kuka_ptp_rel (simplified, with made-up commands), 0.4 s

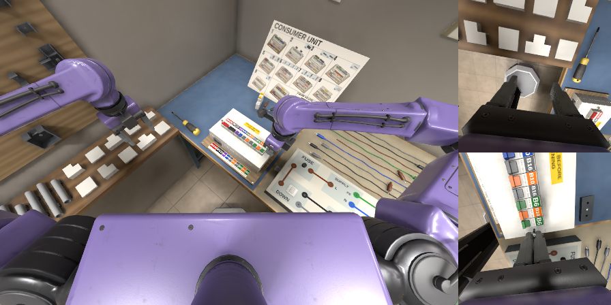R joints 109 55 67 132 -59 -93 -126, 367 -159 110, 0 0 -100, 75 -66 0, 7. L joints 141 75 46 126 -43 -106 -52, 398 298 184, 0 -1 -100, 75 -67 0, 69. Torso joints 773. Base. Head 0 64. Camera 112 0 618, 44 0 -90, -1 -100 0

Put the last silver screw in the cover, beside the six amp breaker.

R: PTP_REL {A1 -2.51, A2 -0.03, A3 0.58, A4 -0.25, A5 -2.08, A6 0.17, A7 0.72}
R: GRIP(0.0)
